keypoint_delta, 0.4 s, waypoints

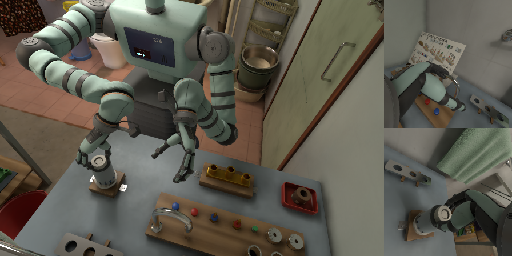R -221 548 339, 0 100 0, -79 0 -62, 36, tips 13 15 105, 19 63 106, 4 63 105. L -23 465 281, -60 57 -55, -68 0 74, 74, tips 12 4 105, 18 -82 105, 3 -83 105. Base. Camera 689, 6 75 66, 100 -9 0

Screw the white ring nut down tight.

R500501499483499530519499474t500494500i499507500m500506500 L500500500503500497497499504t500499500i500501500m500500500 B500500500
